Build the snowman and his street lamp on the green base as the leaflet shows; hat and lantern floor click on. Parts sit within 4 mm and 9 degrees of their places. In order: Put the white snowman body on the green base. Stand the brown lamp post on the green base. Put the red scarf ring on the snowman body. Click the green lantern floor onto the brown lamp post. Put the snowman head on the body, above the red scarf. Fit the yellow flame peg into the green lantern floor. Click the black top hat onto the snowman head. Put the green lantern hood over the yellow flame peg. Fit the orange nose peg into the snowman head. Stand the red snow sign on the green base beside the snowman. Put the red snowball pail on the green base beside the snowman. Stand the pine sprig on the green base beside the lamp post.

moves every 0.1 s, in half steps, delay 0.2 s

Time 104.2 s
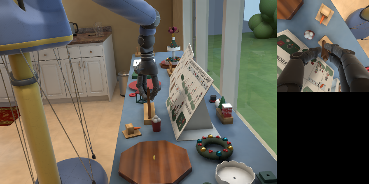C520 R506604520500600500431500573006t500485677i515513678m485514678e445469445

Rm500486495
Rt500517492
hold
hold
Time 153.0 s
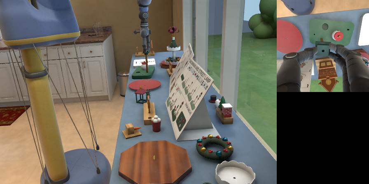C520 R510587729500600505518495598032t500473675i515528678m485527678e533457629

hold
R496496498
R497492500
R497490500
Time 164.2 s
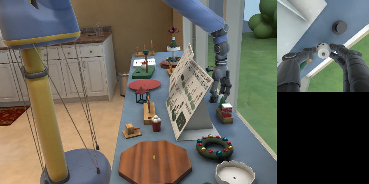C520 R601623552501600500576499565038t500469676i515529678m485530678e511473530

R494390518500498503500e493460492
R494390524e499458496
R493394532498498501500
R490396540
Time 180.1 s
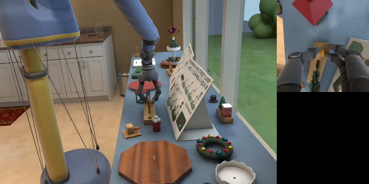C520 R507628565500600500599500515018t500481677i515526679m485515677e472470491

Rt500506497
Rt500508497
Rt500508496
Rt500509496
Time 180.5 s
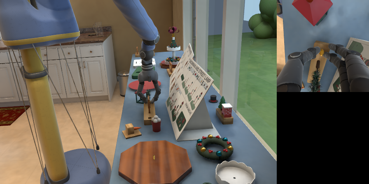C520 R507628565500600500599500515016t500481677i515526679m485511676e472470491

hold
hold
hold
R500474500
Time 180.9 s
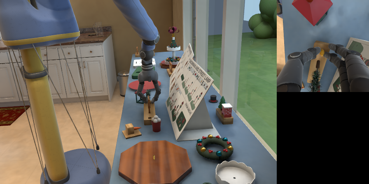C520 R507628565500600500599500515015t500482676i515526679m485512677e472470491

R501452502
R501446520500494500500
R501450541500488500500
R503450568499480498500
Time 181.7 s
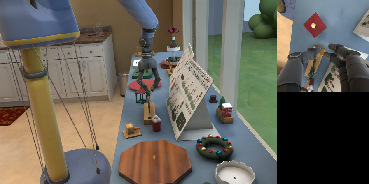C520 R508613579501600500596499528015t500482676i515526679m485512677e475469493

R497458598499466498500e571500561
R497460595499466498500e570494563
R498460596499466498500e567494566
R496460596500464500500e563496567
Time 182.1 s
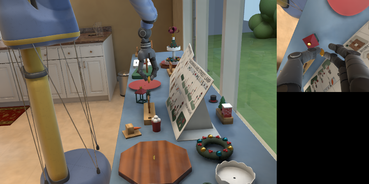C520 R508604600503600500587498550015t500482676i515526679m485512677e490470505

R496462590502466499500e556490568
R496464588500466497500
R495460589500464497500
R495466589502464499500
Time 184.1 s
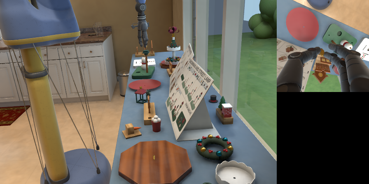C520 R507571704503599510471491595015t500482676i515526679m485512677e534451599

R498512581503482497500
R499524551503488500500
R498530523502494499500
R497520503502498499500
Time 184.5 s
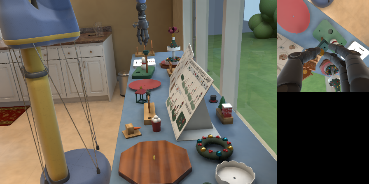C520 R507571723502599511455491589015t500482676i515526679m485513677e534451618

hold
R497498500
hold
hold
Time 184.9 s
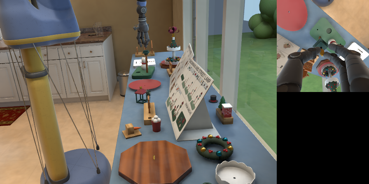C520 R507576728502599512451490587015t500482676i515526679m485513677e534454620

hold
hold
R494496500
hold
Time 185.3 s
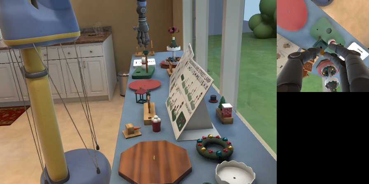C520 R507577728502599512451490587015t500482676i515526679m485513677e534454621

hold
hold
R498506501
R500514500
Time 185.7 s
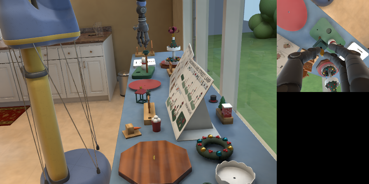C520 R507576728502599512451490587015t500482676i515526679m485513677e534454620

R499512498
R497506500
R496502501
R496504501
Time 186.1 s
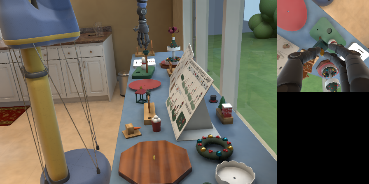C520 R507579727502599512451490587015t500482676i515526679m485513677e535456620

R496504501
R497506500
R497508500
R497510500
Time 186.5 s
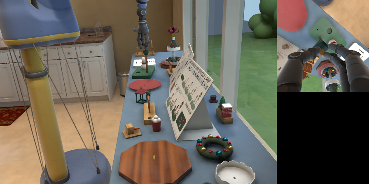C520 R507580728502599512451490587015t500483676i515526679m485513677e535457621

hold
hold
hold
R497492500
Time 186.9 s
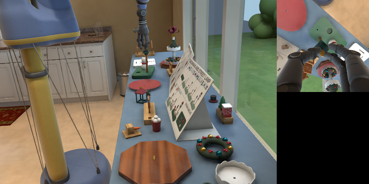C520 R507581728502599512451490587014t500483675i515526679m485513677e535458621

R497480500497500500500e500484500
R497476503494500502500e499480508
R497480503494500505500e498488513
R497488503
R497494500
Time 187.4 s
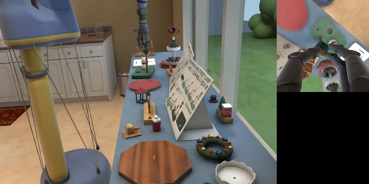C520 R507579727501599510451491587014t500483675i515526679m485513677e534455622

hold
hold
hold
R502504506497500503500
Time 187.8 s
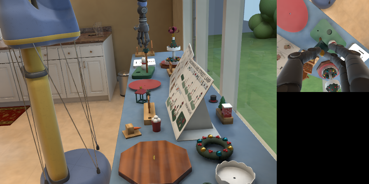C520 R507577728499600509452492587014t500483675i515526679m485513677e534454622

R506510510495502504500
R504508507
R500504503497500500500
R497502500
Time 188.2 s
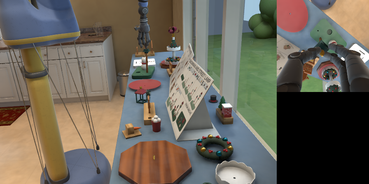C520 R508579728498600507452492587014t500483675i515526679m485513677e534455624

R496504501
R496506501
R497506500
R497506500
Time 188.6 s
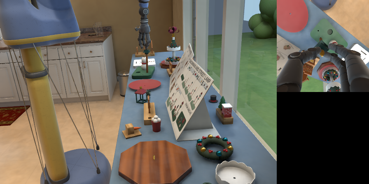C520 R509580729498600506452493588014t500483675i515526679m485513677e534456625

R496508501
R496508501
hold
hold
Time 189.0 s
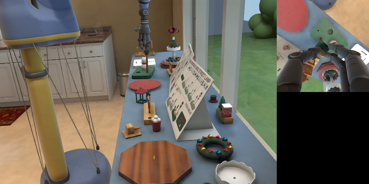C520 R508581729498600506452493588014t500484675i515526679m485513677e534457626

R497510500
R497518500
R497518500
R497514500t500502500m500492497
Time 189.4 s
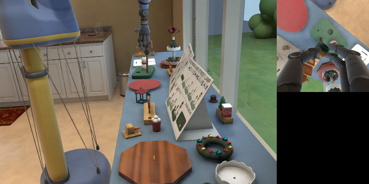C520 R508583729498600506452493588013t500484675i515526679m485513677e534457626

Rt500500501
Rt500501501
R498510501
hold
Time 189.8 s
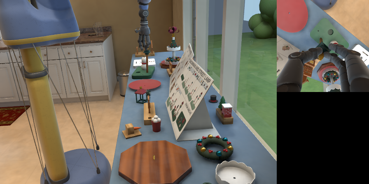C520 R508583729498600506452494587010t500487673i515526679m485513677e534458626

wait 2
R496506501m500496499
R496502501t500500499m500499500
R497500500t500499500i500502500m500502500
Rt500497500i500503500m500503500
R497498500t500496501i500505500m500504500
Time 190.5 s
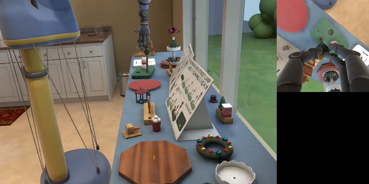C520 R508583729498600506452494588010t500487673i515526679m485513677e534458627

R496494501t500490502m500510500
R496480501t500487503i500501500m500510501
R498464501t500487503i500497500
R498458501t500494502i500495500e501472492
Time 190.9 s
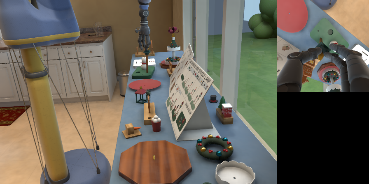C520 R508583729498600506452494588016t500485673i515530679m485516677e534458626

R496462501
R496476501m500501500
hold
R498498501
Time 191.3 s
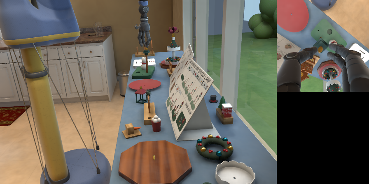C520 R508575729498600506452493587032t500472676i515527679m485525678e534453625

hold
R497498500501500502500i500499499
R499498498502500509500t500504499i500496499m500497499
R503500495504498517500t500502500i500498500m500498500
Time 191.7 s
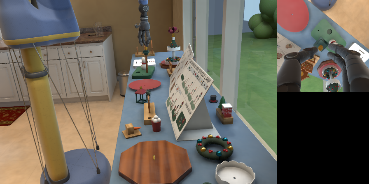C520 R509575729498600506452493588031t500473677i515526679m485526678e534452625

R505504493505498522500t500505498i500495499m500496499
R503510495504498520500t500499500i500501500m500501500
R497522500503500513500t500499500i500501500m500500501
R491530505t500498501
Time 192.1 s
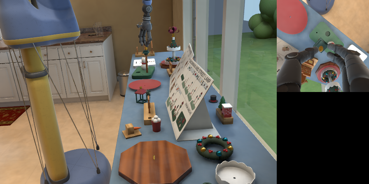C520 R509575728487599509452486587026t500475676i515523678m485524678e535456618

R493518504
hold
hold
hold
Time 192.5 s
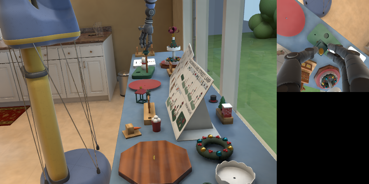C520 R509580728481598510453482586027t500474676i515524678m485524679e535461617

hold
Rt500508500i500503500m500489497
hold
R496498501i500502500m500489497
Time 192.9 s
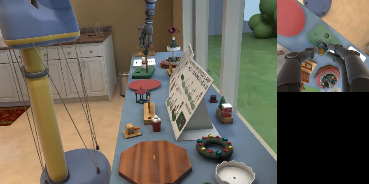C520 R509580728481598510453482586027t500474676i515524678m485524679e535461617

R496498501m500490498
Rm500491498
Rt500502500m500491498
Rt500504500m500490497
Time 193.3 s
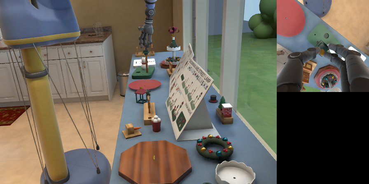C520 R509580728481598510453482587017t500481677i515526678m485513676e535461617

Rt500506499m500489496
Rt500508498m500488494
Rt500510497m500487494
hold
hold
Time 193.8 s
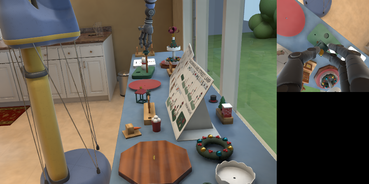C520 R509580728481598510453482586016t500480678i515526678m485510676e535460617

R494498502497500490500
R490498503490500479500t500502499m500492497
R487498506489500475500t500503498m500488495e493474559
R487498506489500475500t500504496m500487494
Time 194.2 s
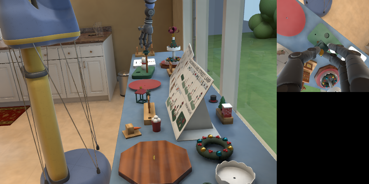C520 R509580728484598509453484587015t500481678i515526678m485510676e535460618

R490498503492500481500t500507495m500487494
R493500501493500485500t500511494m500487493
R496500501t500515494
R496502501
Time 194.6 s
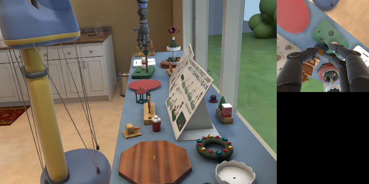C520 R507581729499600503451497587017t500478677i515526678m485508675e533455630

R497504500
R497504500t500504501m500494498
R496504501t500505502m500491498
Rt500507502
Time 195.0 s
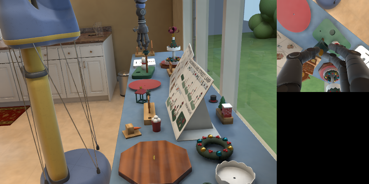C520 R507581728503600500452501587015t500480676i515526678m485508675e533454633

R497504500t500509500
R497504500t500513497m500489496
Rt500515494m500488495
R496504501499500498500
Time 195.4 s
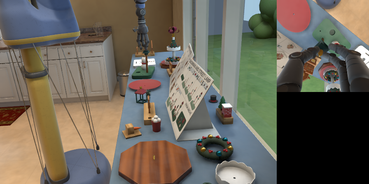C520 R507581729504600500451502587016t500479680i515526678m485508676e533454633

R494506502495500497500e494492526
R493508504491500492500e489478546
R493510504t500502496m500491496e490478538
R494514502t500500496m500487494e494490521
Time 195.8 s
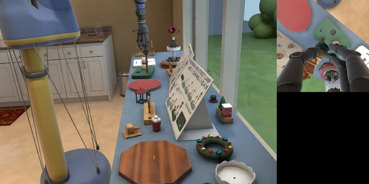C520 R507582729505600499451504587015t500480679i515526678m485509676e532453636

R497514497e498502507
R497512497t500507495m500488494
R497506500t500514495m500489495
R497500500t500513498m500490496
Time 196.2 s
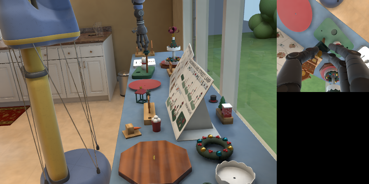C520 R506583729508600496452508587018t500475677i515526678m485505674e531449642

Rm500491497
R497500503t500508499m500495499
Rt500508498m500497500
Rt500508497m500499500
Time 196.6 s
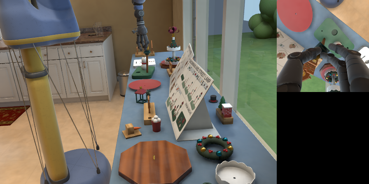C520 R506584729508600496452508587007t500484675i515526678m485502673e531449642

Rt500505498m500500501
Rt500499500m500499500
R496498501t500496501i500501500m500499499
Rt500494501i500503500m500501499
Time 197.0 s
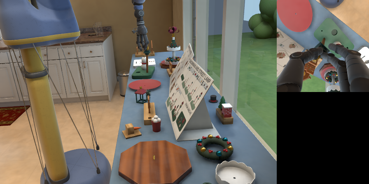C520 R506584729508600496452508587003t500489673i515526678m485503674e530449642

Rt500494501i500504500m500503499
R497496500t500493501i500505500m500505500
R497494500t500487502i500506500m500518503
R498494501t500485502i500502500m500519503
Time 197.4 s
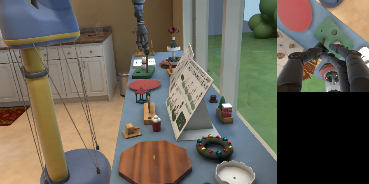C520 R506584729508600496452507587008t500485674i515529678m485504674e531449642

R498494501t500486502i500499500m500517503
R496494501t500495501i500495500m500509502
R496490501t500501501i500495500m500505502
R497474500503500503500t500503500i500496500
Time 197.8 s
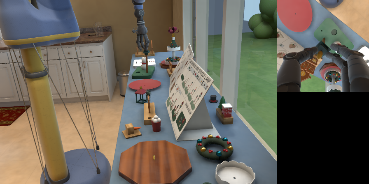C520 R506583729508600496452507587032t500472676i515533678m485520676e531449641

R497458500505500509500
R499456498505500512500
R500464500505500509500
R498478501502500506500
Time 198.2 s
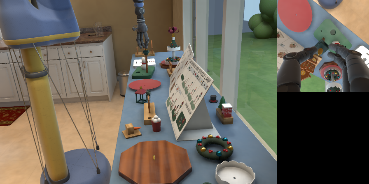C520 R506578729505600498452504587034t500471677i515527678m485526678e531446637

R497492503
hold
hold
R497494505
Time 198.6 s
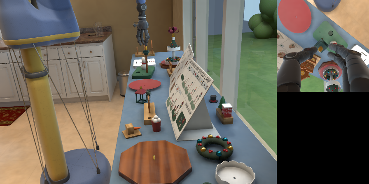C520 R506573729500600500451500587033t500471676i515527678m485527678e532445633

R499492511
R502492517
R501496520e496496517
R501498520
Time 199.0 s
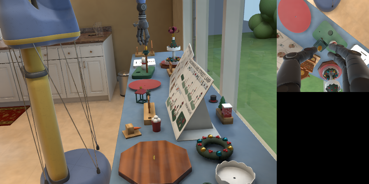C520 R507573730500600500451500587033t500471676i515527678m485527678e532445634

R502500514
R501504507
R497506503
R496504501
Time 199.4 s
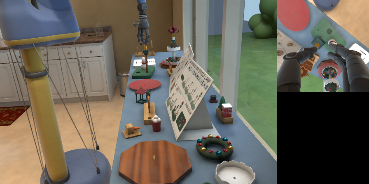C520 R508572734500600500451500587033t500471676i515527678m485527678e531444637

R496504501
R494502502
R493500504
R490500503
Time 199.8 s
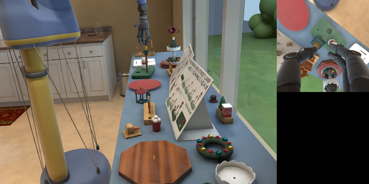C520 R508574734500600500451500587033t500471676i515527678m485527678e531445638

R488500505
hold
hold
hold
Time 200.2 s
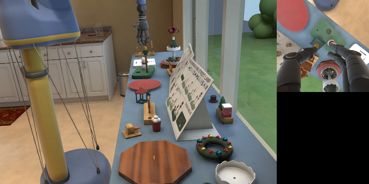C520 R507575735500600500451500587033t500471676i515527678m485527678e531446639

R494500502
R491500502t500500501
R491500502
R491500502
R493502504
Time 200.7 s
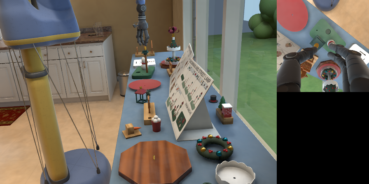C520 R506575735500600500451500587033t500472676i515527678m485527678e531446639

R494502502
hold
R496504501
hold
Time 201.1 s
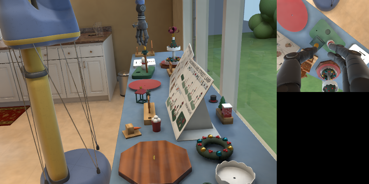C520 R505575735500600500451500587033t500472677i515527678m485527678e531446640

hold
R496506498
R496508498t500499500
R499510498
R499510498t500498501
R496510498t500497501
